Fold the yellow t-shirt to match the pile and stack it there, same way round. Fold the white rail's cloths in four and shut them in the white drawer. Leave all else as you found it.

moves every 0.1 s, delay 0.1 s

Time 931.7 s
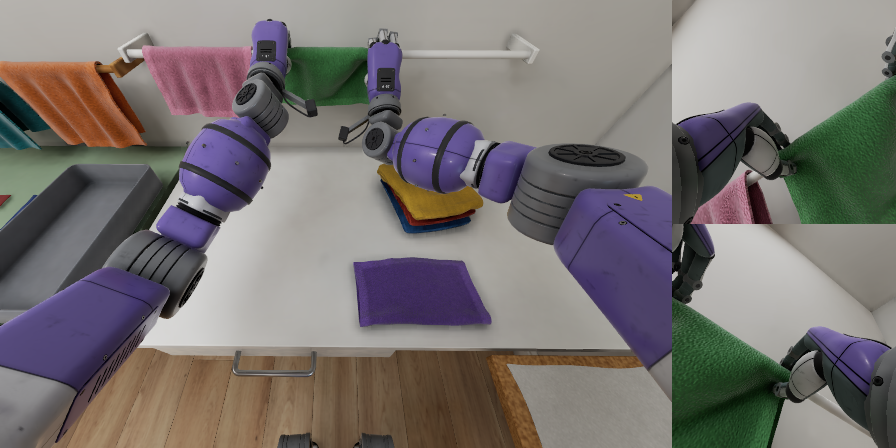C552 R520546403500506600500400506013t515532625i521560627m504561626r487560622e565548297 L473546403500540591500591460017t515472626i522440627m504440627r487442622e441574286 E500552

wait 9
Rt501514496i499487496 Lt501480494
R500502499 L500502499i499514495
R500502498 L500501499
R500501498 L501501498
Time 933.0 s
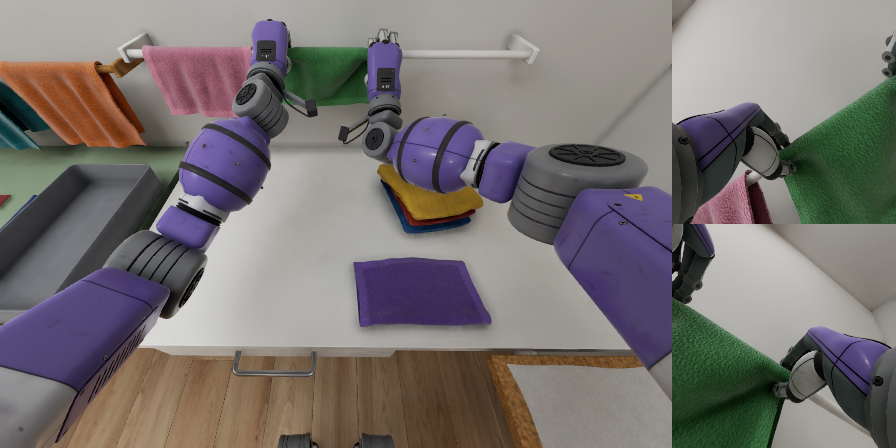C552 R520546403500507600500400507013t515532625i521561627m504561626r487561622e565548297 L473546403500540591500591460017t515472626i522440627m504440627r487442622e441574286 E500552

R500501497 L501500498
L501500497
R499501496
L501499496
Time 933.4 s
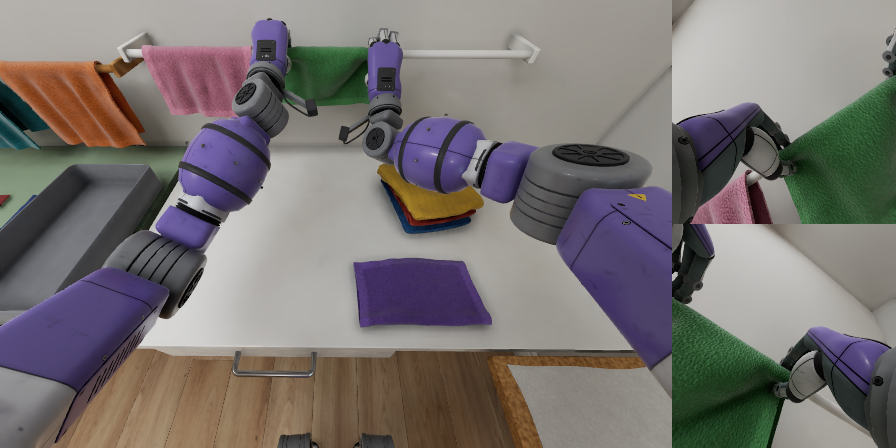C552 R520546403500507600500400507013t515532625i521560627m504561626r487561622e566548296 L473546403499541591500591459017t515472626i522440627m504440627r487442622e441574285 E500552

R500500495m500493497
R500500494 L501498495
hold
R500500493 L501498494
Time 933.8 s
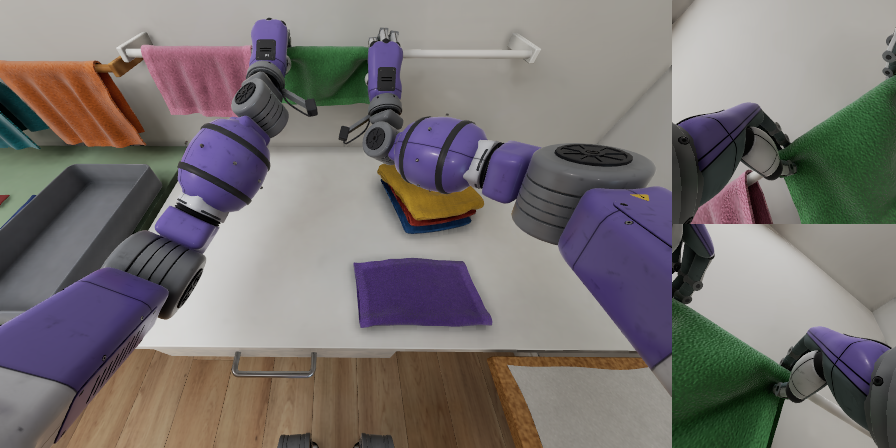C552 R520546402500507600500400507013t515532625i521561627m504561626r487561622e566547296 L473546402499541591500591459017t515472626i522440627m504440627r487442622e441574285 E500552

hold
R500500492t501515495i499486495 L501497493m500509496
hold
R499499491r501498499 L501496492
hold
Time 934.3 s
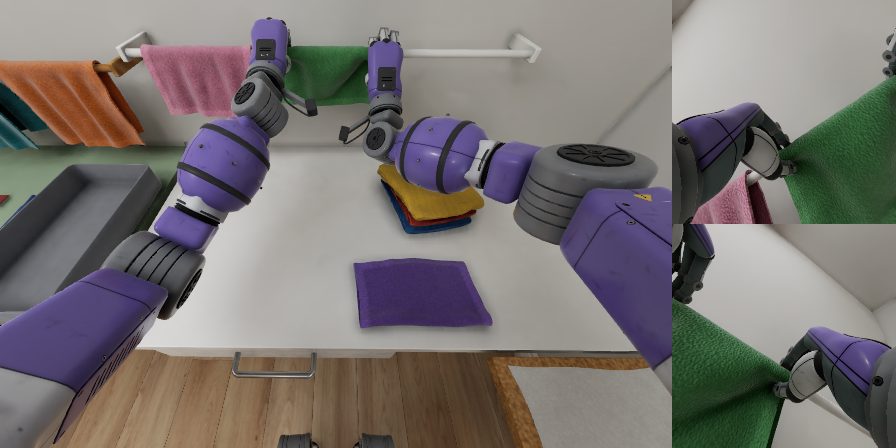C552 R520546402500507600500400507014t515532625i521561627m504561626r487561622e567547296 L473546402499541591500591459017t515472626i523440627m504440627r487442622e440574285 E500552

R500499490 L501496491
Rr500499500
R499500489 L501495490
R499500489
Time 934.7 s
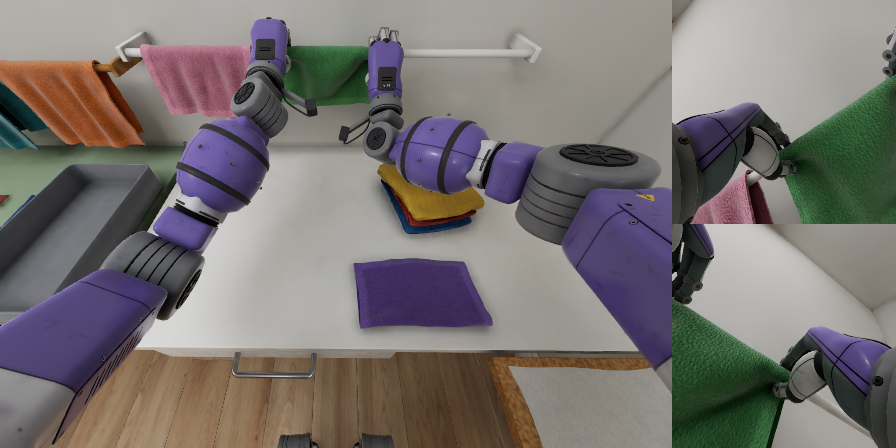C552 R520546401500507600500400507014t515532625i521561627m504561627r488561622e567547295 L473546402499541591500591459018t515472626i523440627m504439627r487442622e440574284 E500552

R499499489r500498499 L501495490
L501495490
R499500490 Lr500503499
L500497494t501484496i498513496m500508496
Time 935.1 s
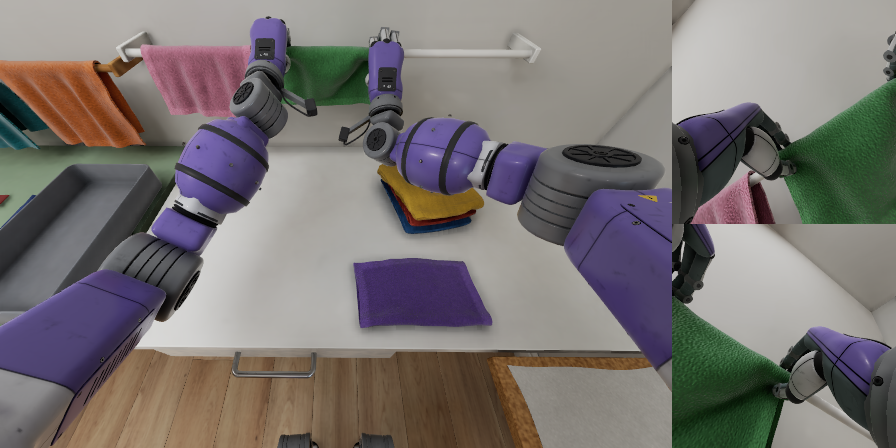C552 R520545401500507600500400507018t515529625i521562627m504563627r488560621e568548296 L473544400499541591500591459014t515470625i523441627m504441627r488445621e439574285 E500552

R499501493 L500499497t501485496m500507497
L500501500t502487496i498509497
R500502499 L500501501t502488496i499508497r500501500
R500502501i500490497m500496499 L500500501t502488496
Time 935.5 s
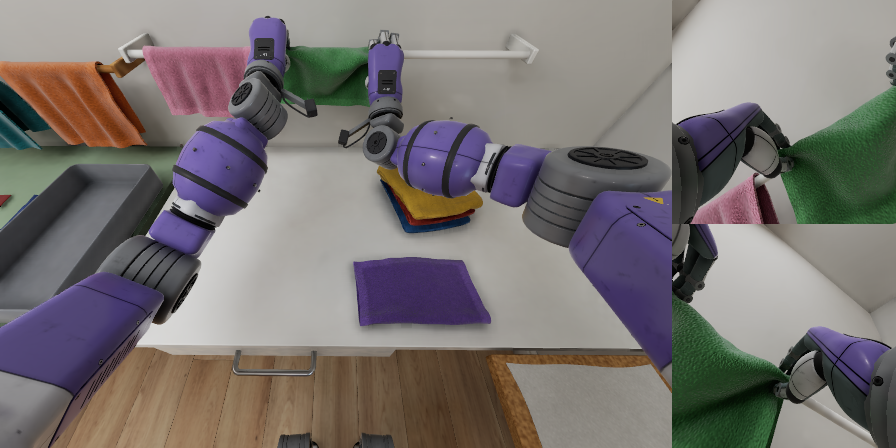C552 R519545399500506600500400506005t514537623i521556625m504557624r488559621e570548296 L473544399499541591500591459003t514464624i521446625m504446624r488445621e439575285 E500552

L500500500
R500502502 Lr500501500
R500502501 L500500500
L500500500
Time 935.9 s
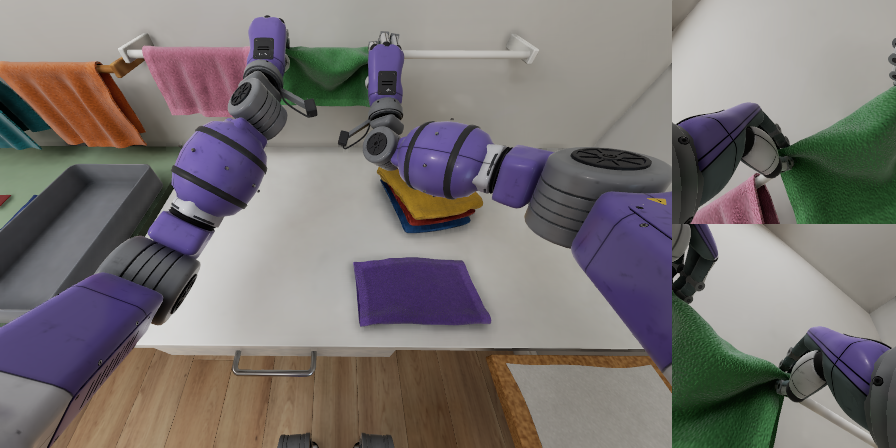C552 R520545398500506600500400506004t515537623i521555626m504557625r488559621e570548296 L473543399499541591500591459003t515464624i521446625m504446625r488447621e438575285 E500552

R500501501 L500500499r500501500
R500501500
R500501500 L500500499
R500501500i499492497 L500500499r500501500
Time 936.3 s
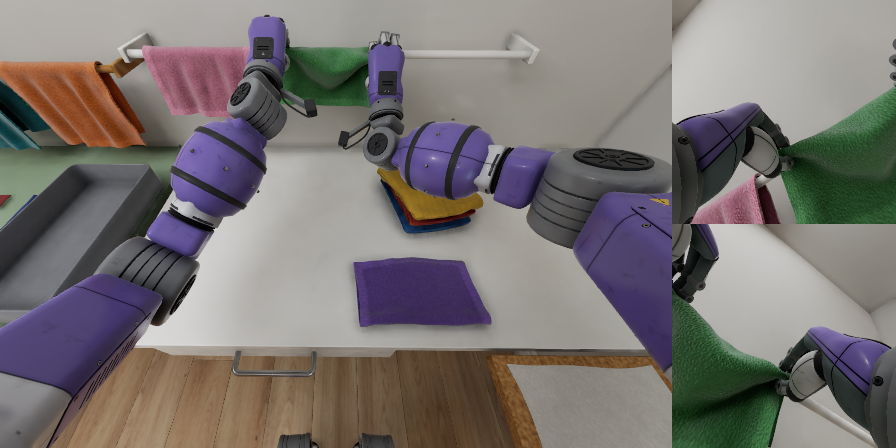C552 R520545397500507600500400507003t515537623i521555626m504557625r488559621e571548296 L473543398499541591500591459003t515464624i521446625m504446625r488447621e438575284 E500552

R500501499 L500500498
R500501499
R500501499e501497501 L500500499r500501500
R500500499 L500500499
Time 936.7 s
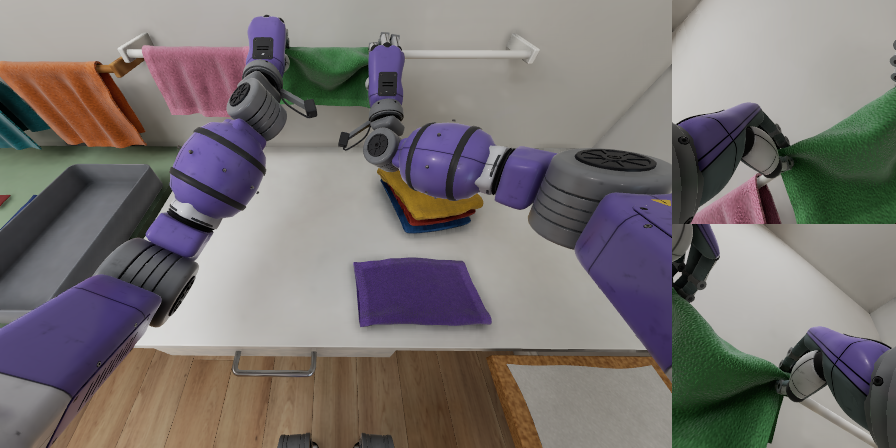C552 R520546397500507600500400507003t514537623i521554625m504557625r488559621e571547295 L473543397499541591500591459003t515464624i521446625m504446625r488448621e438575284 E500552

hold
Lr500501500
hold
hold
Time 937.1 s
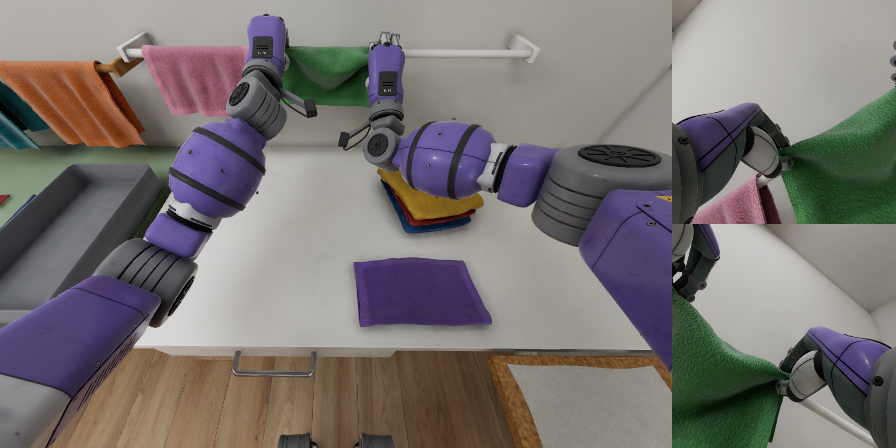C552 R520545397500507600500400507003t514537623i521554625m504557625r488559621e571547295 L473543397499541591500591459003t515464624i521446625m504445625r488449621e438575284 E500552

Lr500501500
hold
hold
Lr500501500
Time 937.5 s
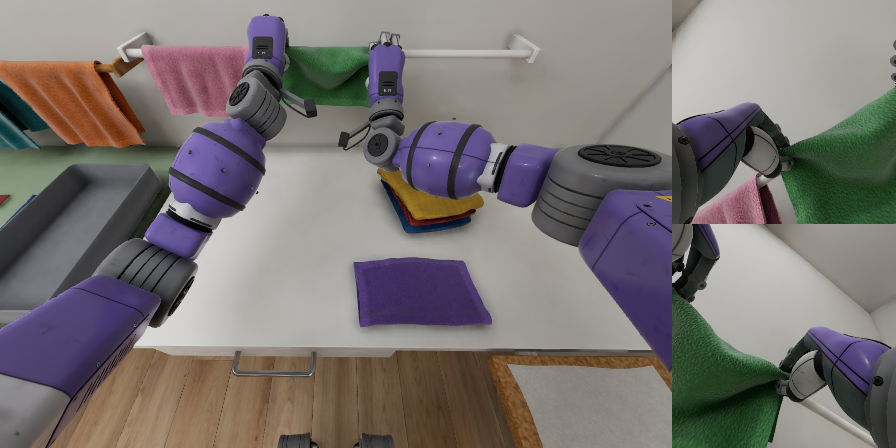C552 R520545397500507600500400507003t514537623i521554625m504557625r488559621e571547295 L473543397499541591500591459003t515464624i521446625m504445625r488450621e438575284 E500552

hold
hold
Lr500501500
hold
hold
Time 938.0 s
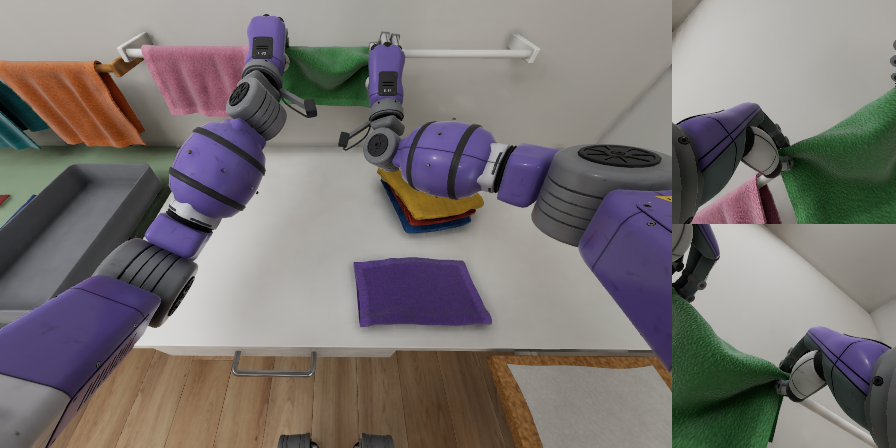C552 R520545397500507600500400507003t514537623i521554625m504557625r488559621e571547295 L473543397499541591500591459003t515464624i521446625m504445625r487452621e438575284 E500552

Lm500503499r500501500
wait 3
L500499500
R500493500e500511494 L500493500e509498498
R500483500501500500500e498518487 L500483500501500500500e522495494
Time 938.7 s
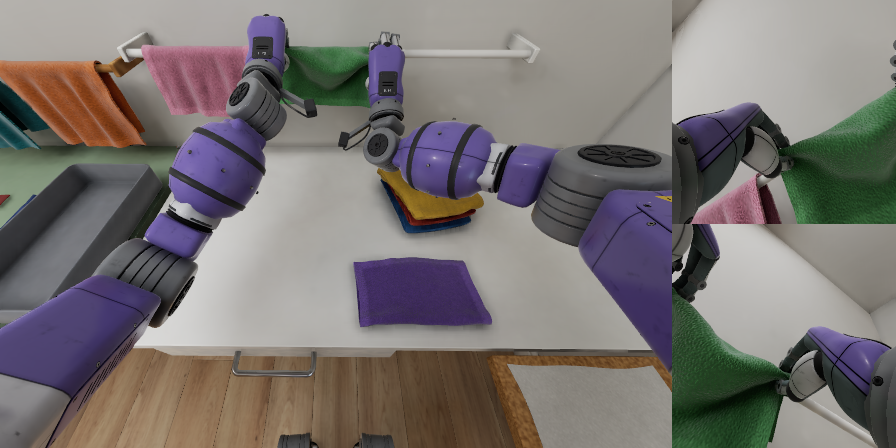C552 R519545397500507600500400507003t514537623i521554625m504557625r488559621e571549295 L473543397499541591500591459003t515464624i521446625m504446625r487453621e439575284 E500552

R502474499e493515484 L500473499e529488492
R501472499501500500500e489507484 L500471499e528482493
R500472499e486501486 L500472499e526478493
R501480500e485495487 L500481500e524478492
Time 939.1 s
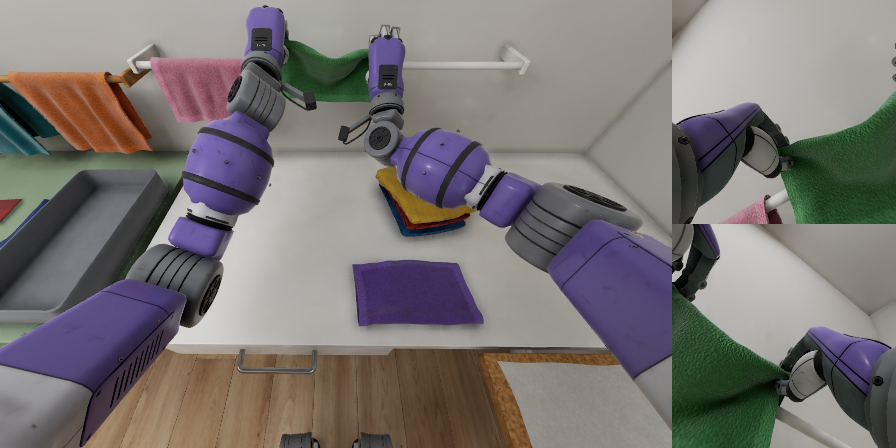C552 R520542400500506600500400506003t514537623i521554625m504557625r488559621e567563292 L473540400500540592500592460003t515464624i521446625m504446625r487453621e450578284 E500552

R501489501499500500500e483490488 L500489501e523478489
R500502501e485495490 L500501501499500500500e520487490
R500506501e492501495 L500506501e512496494
Le504502499
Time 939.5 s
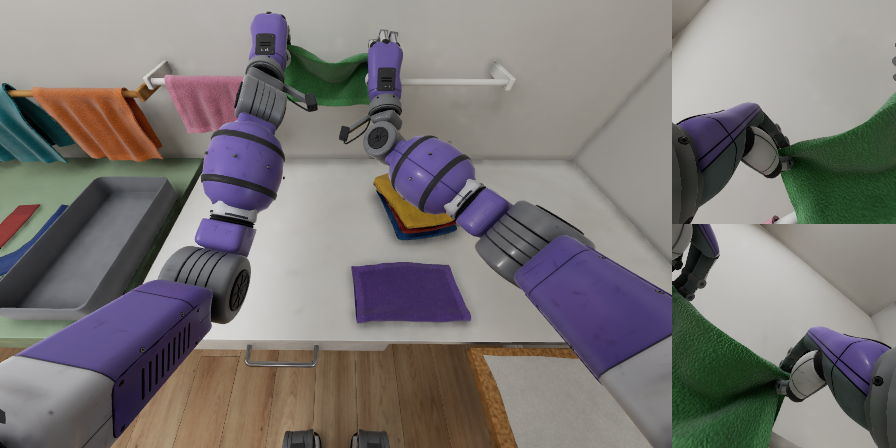C552 R520549404500507600500400507003t514537623i521554625m504557625r488559621e562568291 L473546404500541591500591459003t515464624i521446625m504446625r487453621e458580284 E500552

hold
hold
hold
hold
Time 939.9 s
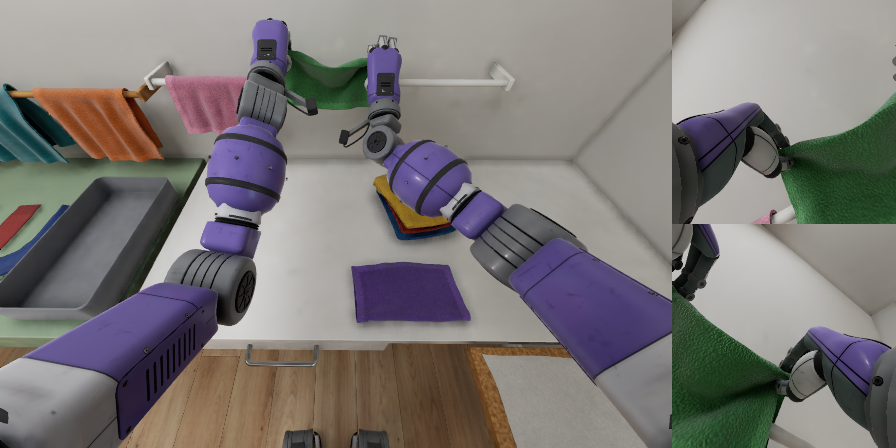C552 R520548404500507600500400507003t514537623i521554625m504557625r488559621e562568291 L473546404500540591500591460003t515464624i521446625m504446625r487453621e458580284 E500552

R500497497498500500500 L500498497499500500500
R500495493495500500500t502516495i499489496m500495498r500499500 L500497493498500500500t502482494i499511496m501505498
R500494490494500500500t503519493i499487495m500494498 L499497490497500500500t503479492i499513494m501506497r500501499e487503499
R500494489494500500500m500494497r500499500 L499497490497500500500i498514494e484503499
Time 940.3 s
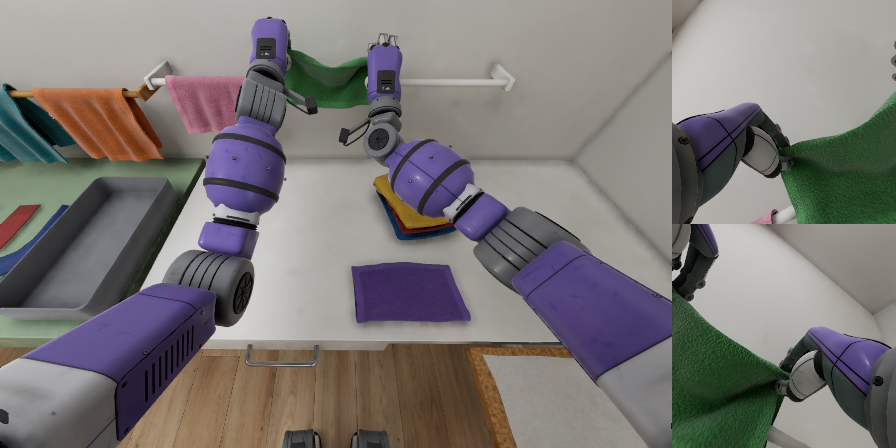C552 R520547402500511599500401511002t515538623i521554626m504556625r488559621e565570289 L473545402500542591500591458002t515463624i522446626m504446625r487453621e455581284 E500552

R500494489493500500500t503520492i499486494m501493497r500499500 L499497489497500500500r501502499e484502499
R500494488492500500500r500499500 L499497488497500500500t502479492e485501498
R499493487492500500500r500499500 L499497486496500500500e482500498
R499494486491500500500i498486494r500499500 L499497486496500500500e480499499
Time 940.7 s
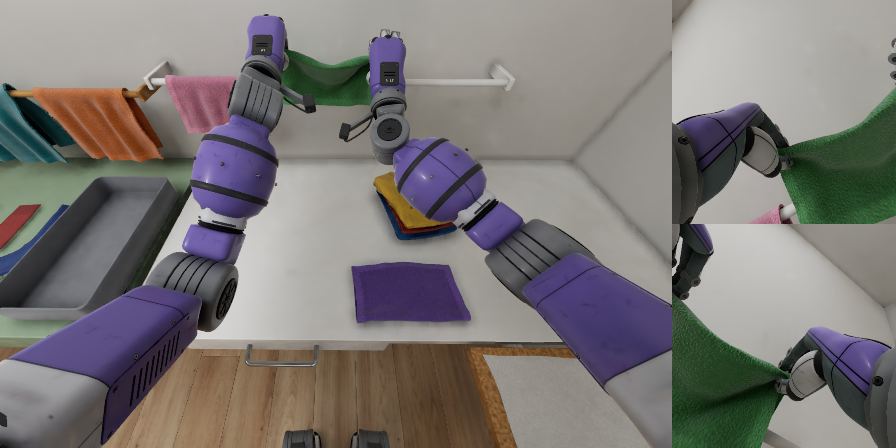C552 R519545396500523597500403523002t515538623i522554626m505556625r488557621e569572287 L473544396499547588500588453002t514463624i519446625m504446624r488455620e448581283 E500552

R499494485490500500500r500499500 L499498485496500499500m500506498e478499500
R498495485490500500500r500499500 L498498485495500499500e478498500
R498496485490500500500r500499500 L498498484495501500500e482498499
R497497485489500500500r500499500 L497498484495501500500t504478491i500515494e488499497
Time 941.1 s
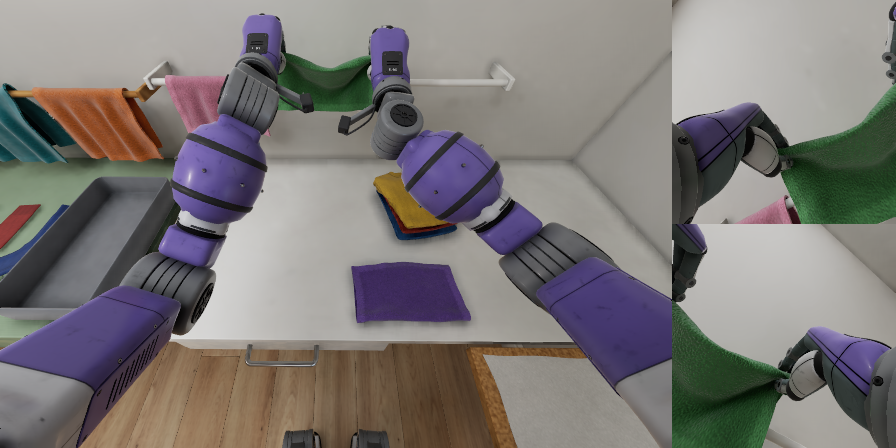C552 R519543389500537593500407537002t515538623i522554626m505556625r488556621e573570286 L472543390500553585500585447002t514463624i519446625m504447625r488455620e440581282 E500552

R497499485489500500500r500499500 L498500485495500500500e492501497
R497499486490500500500r500499500 L497500486495500500500
R498500487490500500500r500499500 L497501486495500500500m501506497
R498499487491500500500r500499500 L497500486495500500500i501515494
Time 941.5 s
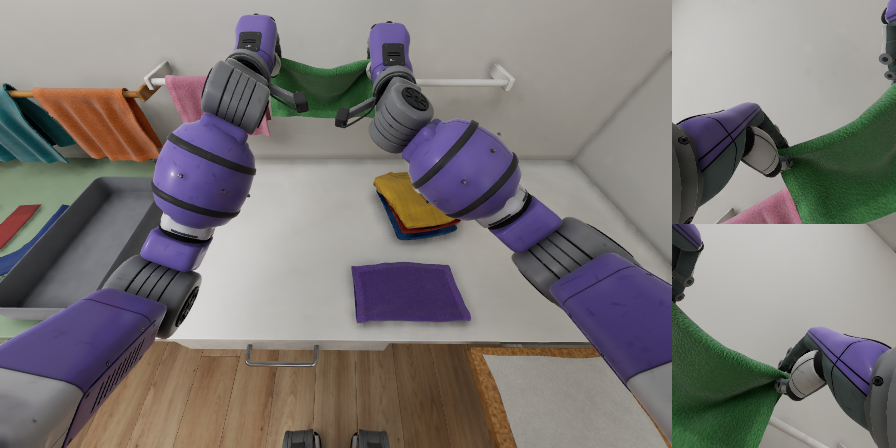C552 R518543384500549587500413549002t515538623i522554626m505556625r488555621e576568287 L471543384500558581500581442002t514463624i519446626m504447625r488455620e436581281 E500552

R498500488491500500500r500499500 L497501487495500500500
R498500489491500500500r500499500 L497501488495500500500
R497501489492500500500i498486494r500499500 L497502489496500500500
R497501490493500500500r500499500 L497502490496500500500
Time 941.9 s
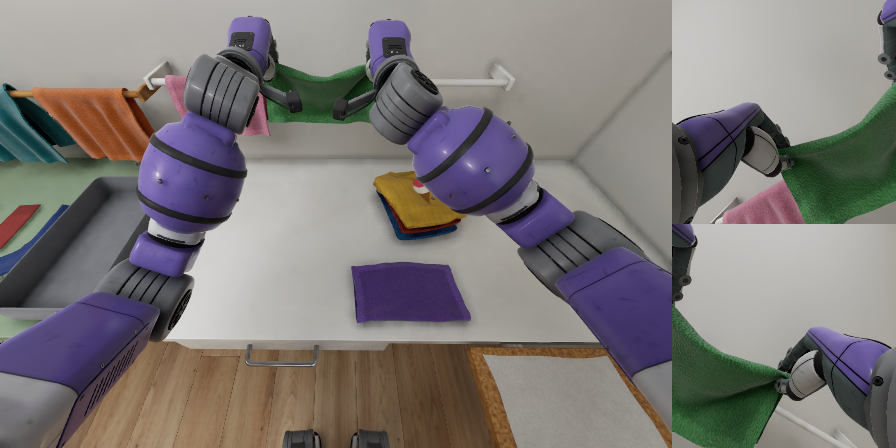C552 R517544378500560580500420560001t515538623i522554626m505555625r488554621e576566288 L470544378500564577500577436002t515463624i522447626m505447625r488455620e434582280 E500552

R498502492494500500500r500499500 L498502491497500500500
R499501493495500500500r500499500 L498501492497500500500
R499501496r500499500
R499500498499500500500r500499500
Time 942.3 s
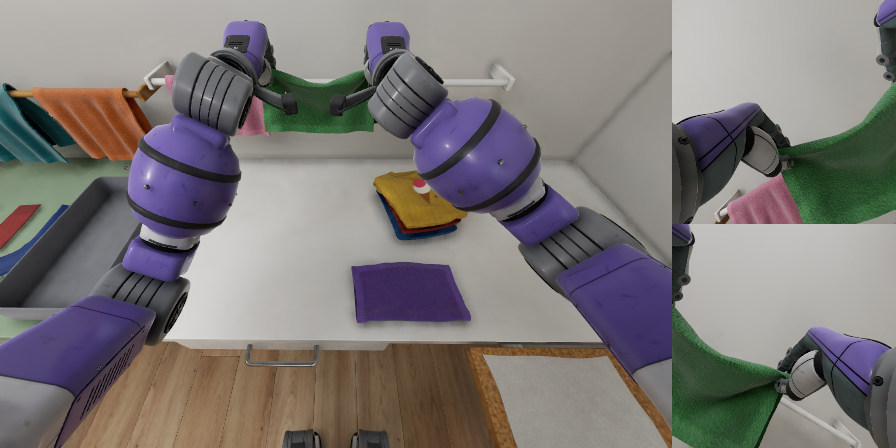C552 R516545374500567575500425567001t515538624i523553625m505555625r488553621e576565288 L469545374500567574500574433002t515463624i522447626m505447625r488455620e433582279 E500552

Rr500499500
Rr500499499
Rr500499499
Rr500499500
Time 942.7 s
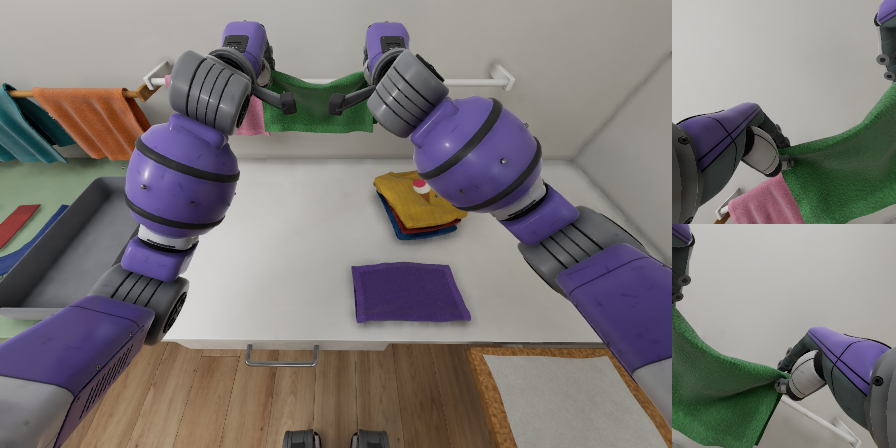C552 R516545374500567574500426567001t515538624i523553625m505555625r488551620e576565288 L469545374500567574500574433002t515463624i522447626m505447625r488455620e433582279 E500552

hold
hold
Rr500499500
R500501499 L499500499
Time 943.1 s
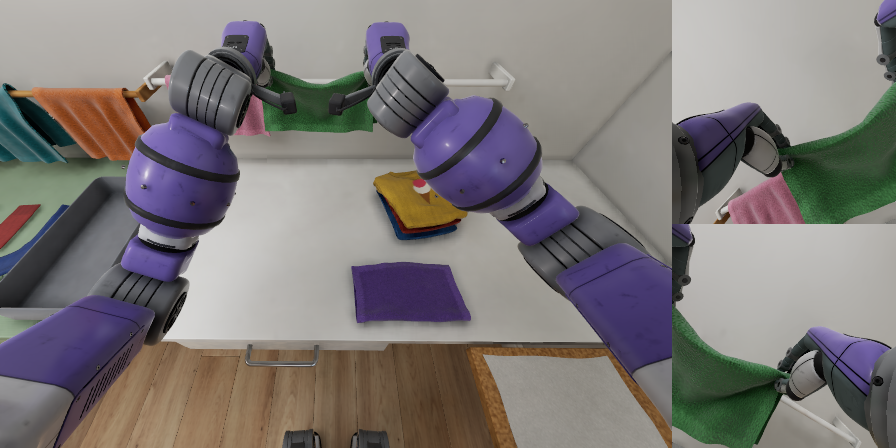C552 R516545374500567574500426567001t515538624i523553625m505555625r488551621e576565288 L469545375500567574500574433002t515464624i522447626m505447625r488455620e433582279 E500552

R498503496 L497502495
R496504492499500500500r500499500 L495505491
R494506489 L494506489499500500500
R494506488499500500500 L493506488
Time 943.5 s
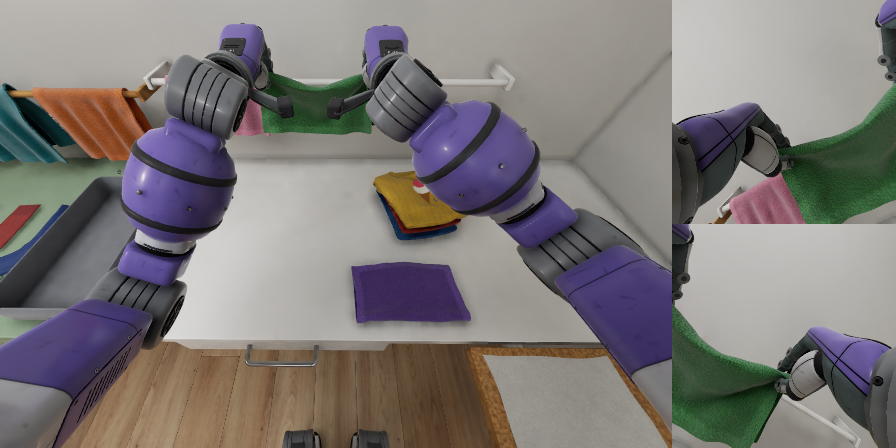C552 R515546372500567574500426567001t515538624i523553625m505555625r488550621e576567287 L467546372500567574500574433002t515464624i522447626m505447625r488455620e432584277 E500552

R494507488499500500500r500499500 L493508488
R494508488 L493508488499500500500
R493509487499500500500 L493508487498500500500
R493509486r500499500 L493509487
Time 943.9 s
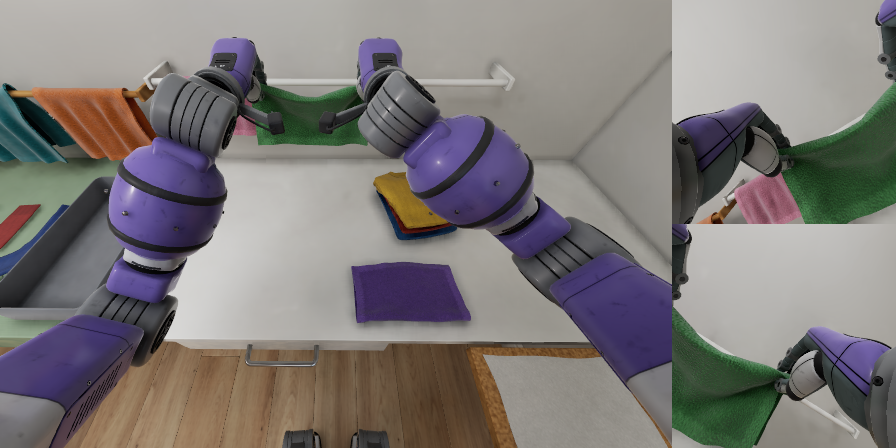C552 R512550366499568573500427568001t515538624i523553625m505555625r488549621e575570286 L464550366500569573500573431002t515464624i522447626m505447625r488455620e428586272 E500552

R493510486498500500500 L493510486
R493511486 L493511486499500500500
R493511486r500499500 L492511486498500500500
R493512485499500500500e499506496 L492512486
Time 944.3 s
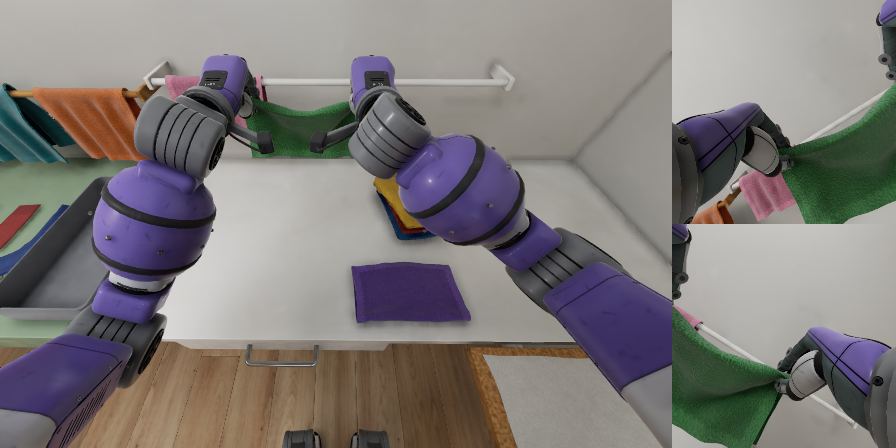C552 R509554360499569572500428569001t515538624i523553625m505555625r488548621e574574284 L461554360500570572500572430002t515464624i522447626m505447625r488455620e425589266 E500552

R494513485498500499500r500499500 L493513485e489505483
R494513485r500499499 L493514485498500500500e489505482
R494515485498500500500r501498499 L493514485e491505481
R494515486 L493515485498500500500e492505480
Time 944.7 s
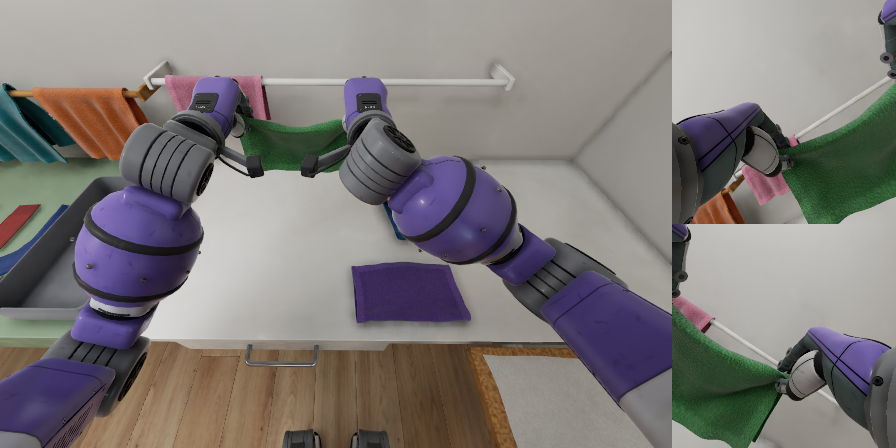C552 R507560354500571571499429571001t515538624i523553625m505555625r488547620e573576281 L458559354501571570500570429002t515464624i522447626m505447625r488455620e420592258 E500552

R494516486498500500500r501500500 L494516486e492505480
R494516486r500501500 L494517486498500500500
R495518486498500500500 L494517486
R496518486 L495517486499500500500
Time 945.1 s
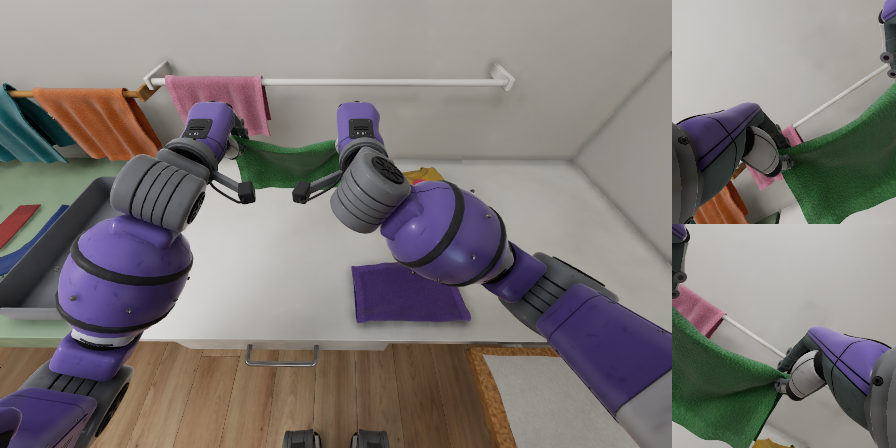C552 R504566348500572569499431572001t515538624i523553625m505555625r488547620e572581278 L456566348501573569500569427002t515464624i522447626m505447625r488455620e417594249 E500552

R496518487498500500500 L496518487498499501500
R496519487 L497519488
R497519488498500500500 L497520488498500500500
R498520489e502506491 L497520489498500500500
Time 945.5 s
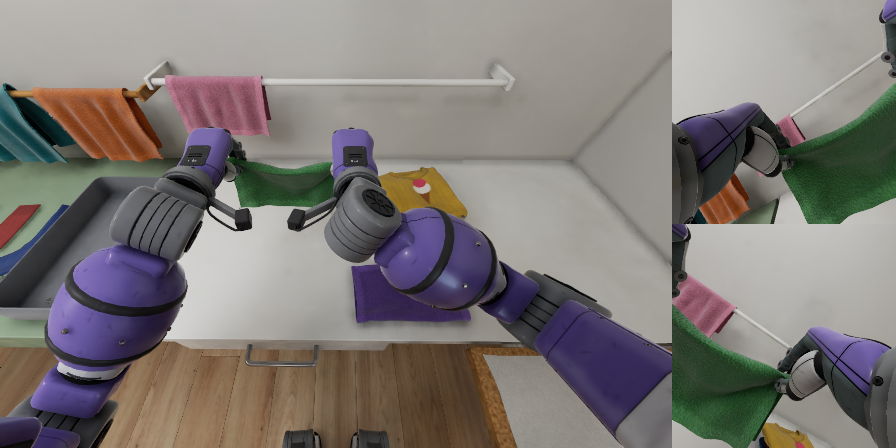C552 R503575342499574567500433574001t515538624i523553625m505555625r488547620e572585273 L454575342500574567500567426002t515464624i522447626m505447625r488455620e416596239 E500552

R499522490498500500500e503505491 L498521490497500500500
R500523492497500500500e502506490 L499522491497500500500
R500524492496500500500e502507490 L500524492497500500500
R500525492497500499500e502507490 L500525492497500500500
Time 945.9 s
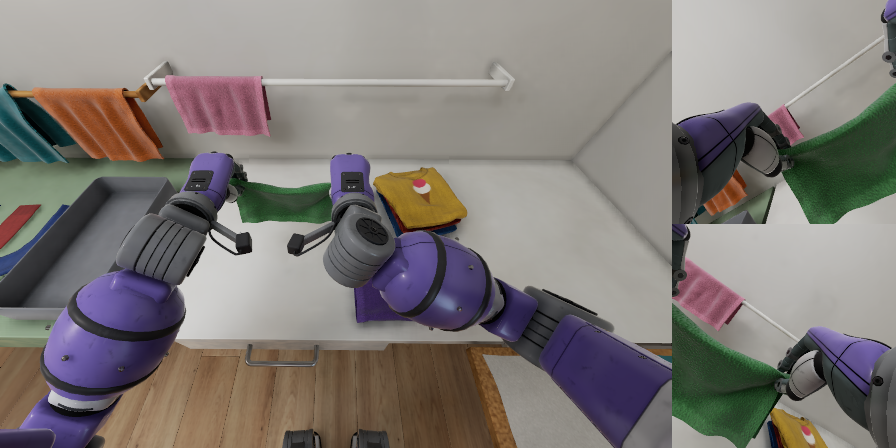C552 R502584338499576565500435576001t515538624i523553625m505555625r488547620e573588269 L453584338500576565500565424002t515464624i522447626m505447625r488455620e416597231 E500552

R500526492497500500500e503506489 L500526493497500500500
R500525493497500500500e503506489 L501525493497500500500
R501525493497500500500e503505490 L501526492497500500500
R501525492497500500500 L501525492497500500500
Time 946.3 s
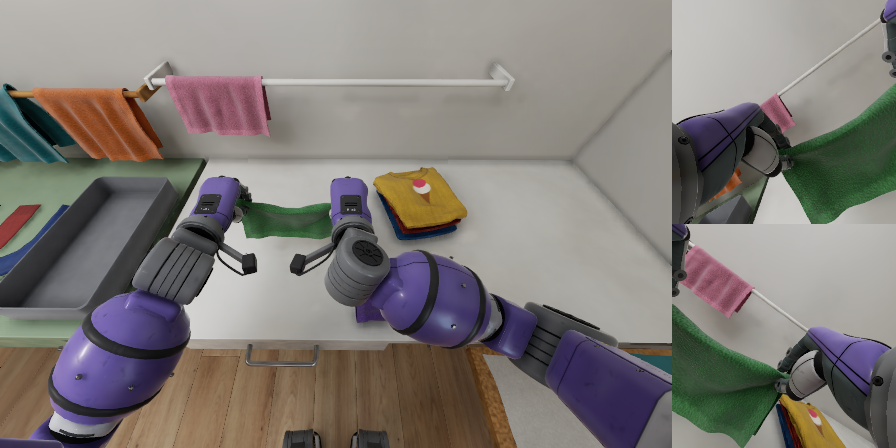C552 R502595335500579561500439579001t515538624i523553625m505555625r488547620e575590265 L453595335500579561500561421002t515464624i522447626m505447624r488455620e417598224 E500552

R501523490497500500500t502521492 L500523491497500500500
R500522489497500500500 L500522489497500500500
R500520487496500500500m500493497 L500521487496500500500
R500519485496500500500i497486494 L500519486496500500500
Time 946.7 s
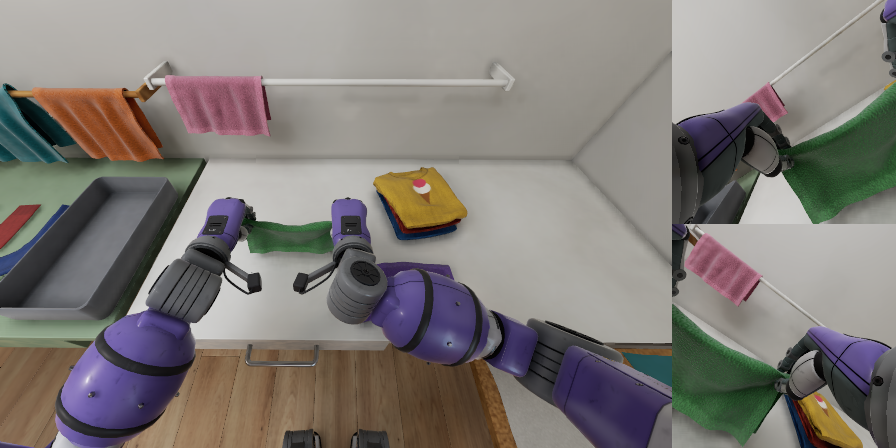C552 R502605331500582558500442582001t515538624i523553625m505555625r488547620e575593260 L453605330500582558500558418001t515464624i522447626m505447624r488455620e418598217 E500552

R500518484497500500500e502504491 L500518485497500500500
R500518484497500500500e502503491 L500518484497500500500
R500517484497500500500i498485494e502503490 L500517483497500500500
R500516484497500500500e502504490 L500515484497500500500
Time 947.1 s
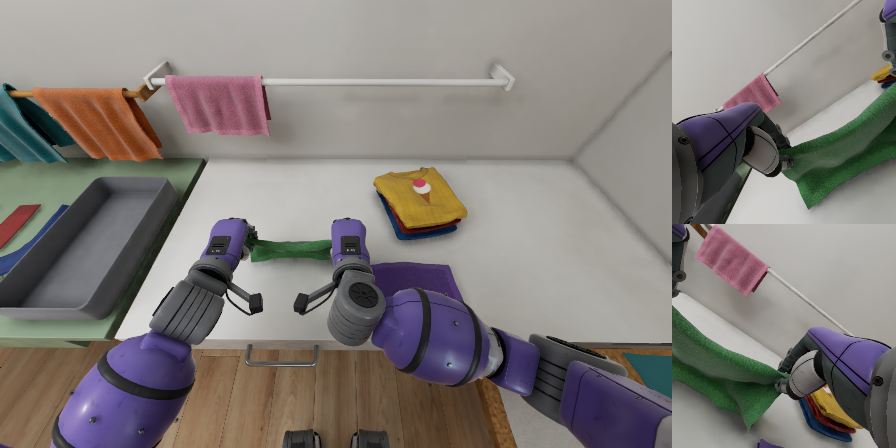C552 R502614323500585553500447585001t515538624i521553626m504555625r488547620e576595256 L453614323500585553500553415001t515464624i522447626m505447624r488455620e419597210 E500552

R500515483496500500500t503521491e501504490 L500516483496500500500
R500514484496500500500e501504490 L501514484496500500500
R500513484497500500500e501503491 L501512484497500500500
R501513484497500500500 L500513484497500500500
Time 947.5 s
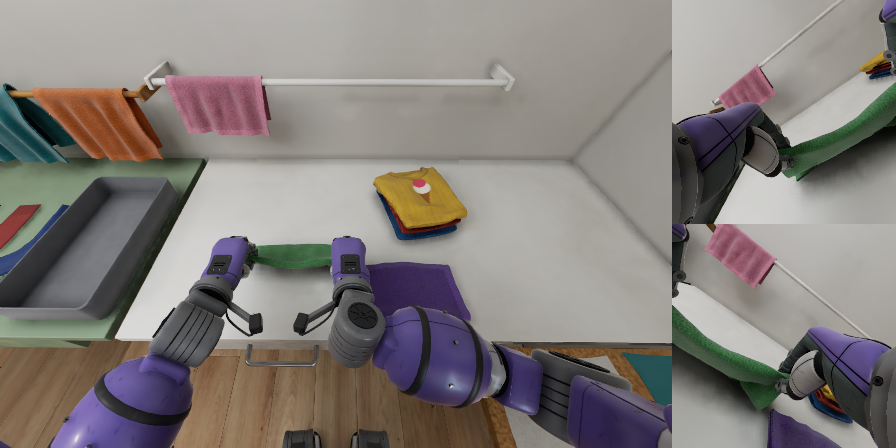C552 R502619317500587549500451587001t514538624i520553626m504555625r488547620e577596251 L453619317500587549500549413001t515464624i522447626m505447624r488455620e420596203 E500552

R500511484497500500500 L500512484497500500500
R500511484497500500500 L500511484497500500500
R500510485497500500500 L500511485497500500500
R500510486497500500500 L500511486496500500500
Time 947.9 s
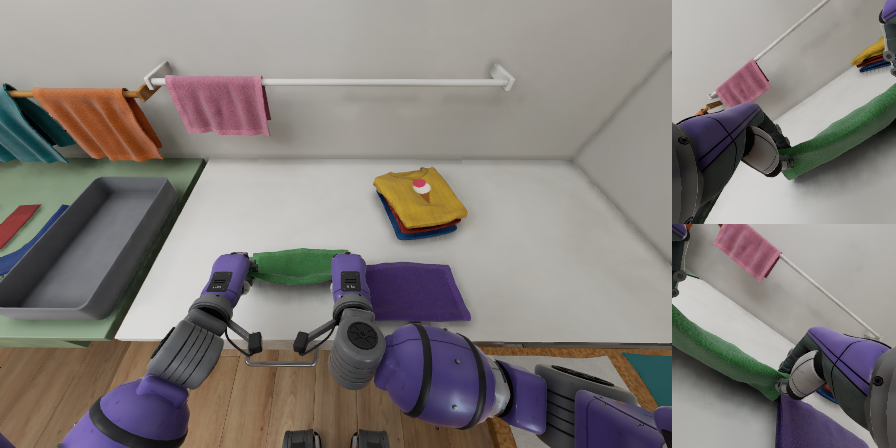C552 R503624310500589546500454589001t514538624i520553626m504555625r488547620e578597247 L453624309500589546500546411001t515464624i522448625m505447624r488455620e420594197 E500552

R500510487497500500500 L500510487496500500500
R500510487497500499500 L500509487497500500500
R500509487497500499500 L500508487497500500500e498494491
R500508488497500500500 L500508488e497494492
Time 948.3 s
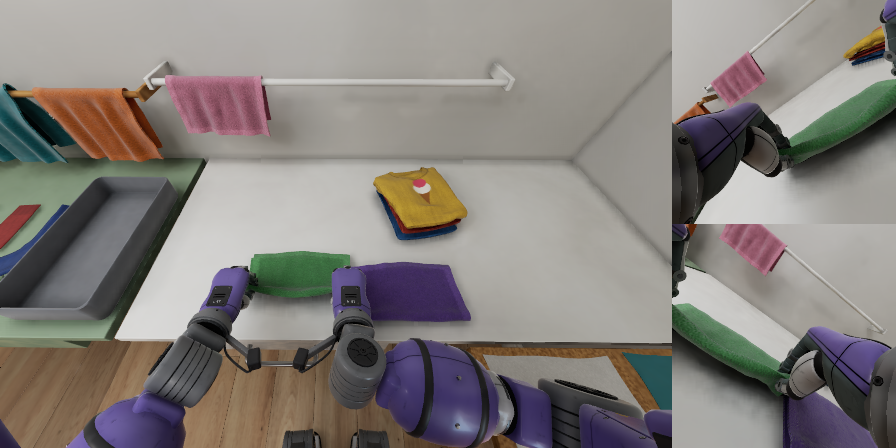C552 R503629303500591542499458591001t514538624i520553626m504555625r488547620e578598244 L453629303500591541500541409001t515464624i522448625m505447624r488455620e420592193 E500552

R500507489497500500500 L500508489498500500500e498495492
R500506489498500500500 L501507489497500500500e500497493
R500506490498500500500 L501506490
R500505492498500500500 L500505492498500500500
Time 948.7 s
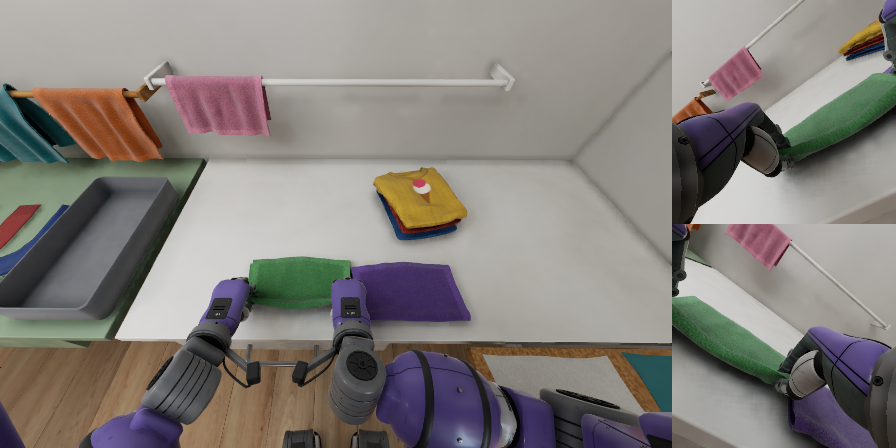C552 R503632298500592538499462592001t514538624i520553626m504555625r488547620e578599241 L454632298500592538500538408001t515464624i522448625m505447624r488455620e420590190 E500552

R500503496
R500501499 L500501499
Re501499503
hold
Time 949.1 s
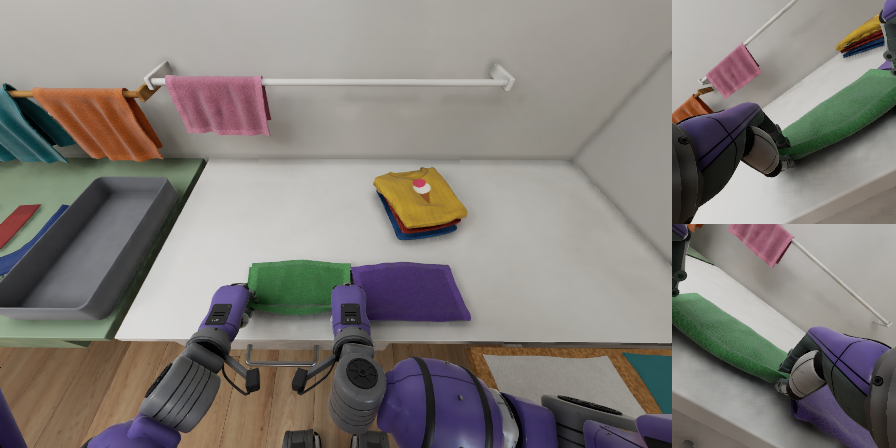C552 R503632297500593538499462593001t514538624i520553626m504555625r488547620e578599241 L454633297500593537500537407001t515464624i522448625m505447624r488455620e420590189 E500552

hold
R500500499499500500500t503520492i500486495m500494498r500502501 L500500499499500500500t502478492i498513495m500505498r499498500
R500500498498500500500t502508496i500498498m500503499r499510502 L500500498498500500500t501490496i499502498m499496500r499490502
R500500498497500500500t501490500i500515500m500514501r499523502 L500499498498500500500t500509500i500484501m499483502r499480503
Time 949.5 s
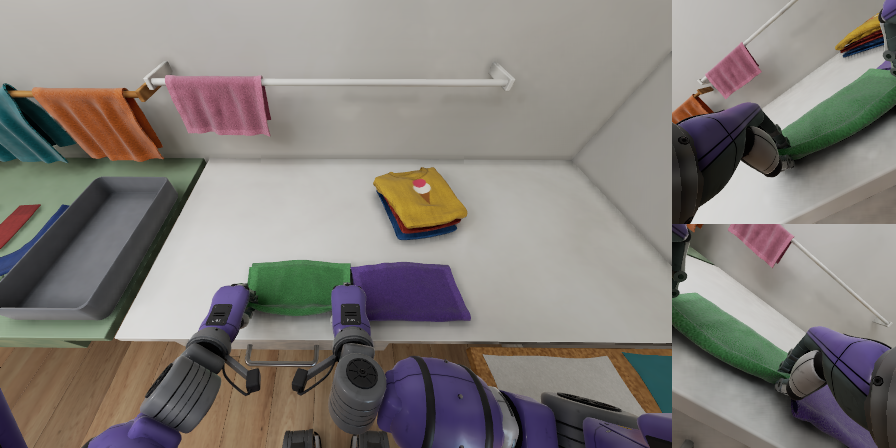C552 R503632297500593536499464593002t515537624i522553626m504555625r488550621e578599241 L454633297500593536500536407002t515464624i521447626m505446624r488452620e420589189 E500552

R500500498t500480501i499523500m500519501r499526501 L500499498498500500500t500519500i500477500m499479501r499471502
R500500498498500500500t500477501i500523499m500516500r500517500 L500500498497500500500t500522500i500477499m500481500r500479500
R500500498497500500500t500486501i500513500m500511500r500510499 L500500498t500514500i500488499
R500501498497500500500t500490500i500504500m500505500 L499500498498500500500t500505500r501496499
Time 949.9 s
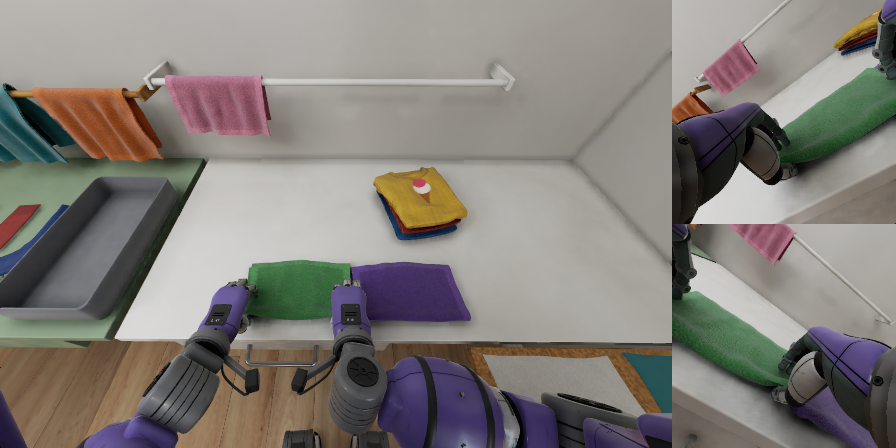C552 R503632296500594534500466594038t515522624i521576625m504574625r487574622e578599241 L454632296500594533500533406042t515482624i521424625m504425625r487425622e419589190 E500552

R500501498498500500500t500491500 L500500498497500500500
R500501497498500500500 L500500498497500500500
R500501498497500500500t500492500 L500499499498500500500r500499500
R500501498497500500500 L500499498498500500500
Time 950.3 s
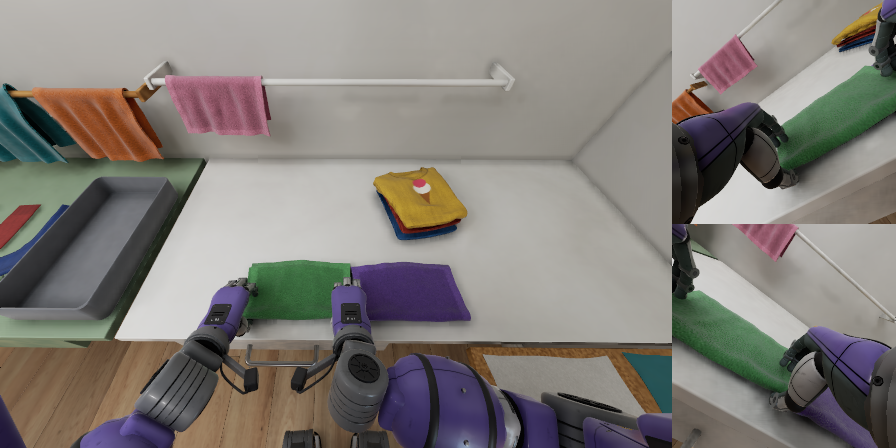C552 R503632295500596530500470596046t515516624i521578626m504577625r487578621e578599241 L454632295500596529500529404047t515484624i521422625m504422625r488423622e417589191 E500552

R500501498498500500500 L500500498498500500500t500499500
R500501497498500500500 L500500498498500500500
R500501497498500500500t500496501 L500500498497500500500
R500501498498500500500t500497501
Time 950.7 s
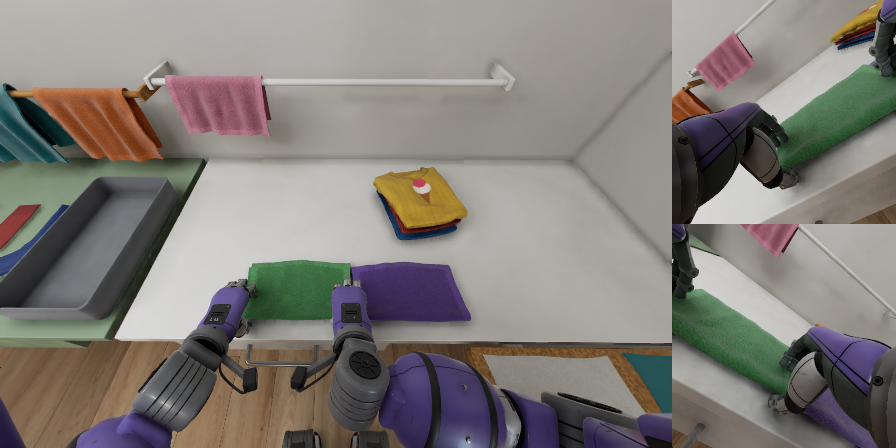C552 R503632294500596526500474596048t515514624i521578626m504577625r487578621e578599241 L454632294500597526500526403046t515484624i521422625m504422625r488422622e416589192 E500552

R500500498497500500500t500498501 L500499499498500500500
R500500498 L500499498497500500500
R500500498498500500500t500499500 L500500498
Rt500501500
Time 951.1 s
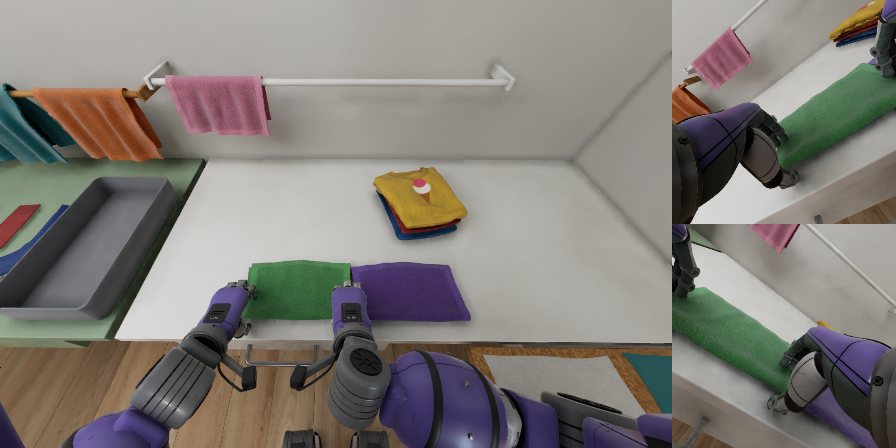C552 R503632293499597523500477597049t515513625i521578626m504577625r487578621e578599241 L454632293500597523500523403046t515484624i521422625m504422625r488422622e415589193 E500552

Rt500502500 L500500499499500500500
Rt500503500
hold
R500499500t500503500i500497500m500497500r500497500 L500499500t500497500i500502500m500502500r500503500
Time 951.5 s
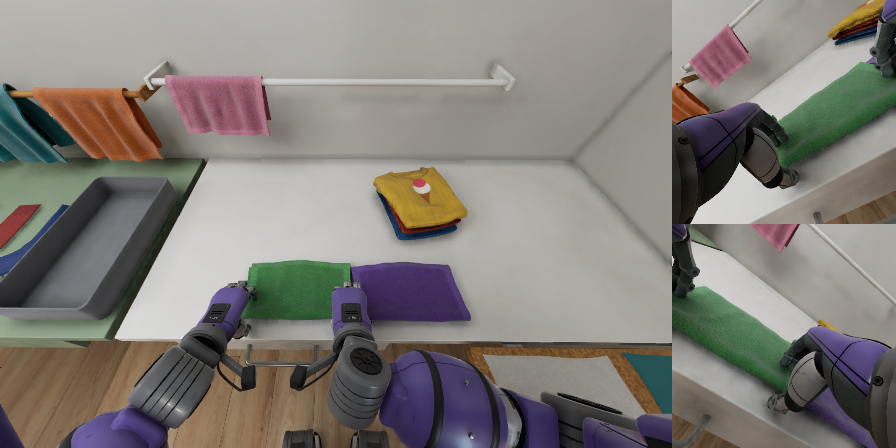C552 R503632293499597522500478597048t515515625i521578626m504577625r487578621e578599241 L454632293500598522500522402046t515484624i521422625m504422625r488422622e415589193 E500552

R500494500502500500500i500499500m500499500r500496500 L500493500502500500500t500496500m500501500r500504500
R500487500503500500500t500512498i500494499m500497499 L500487500504500500500t501484497i500508499m500504499
R500484499504500500500t500502500i500497500m500498500e499499503 L500484499505500500500t500498500i500503500m500503500
R500483500505500500500t500506499i500495500m500497500e499499504 L500483500505500500500t501489498i500506499m500504500
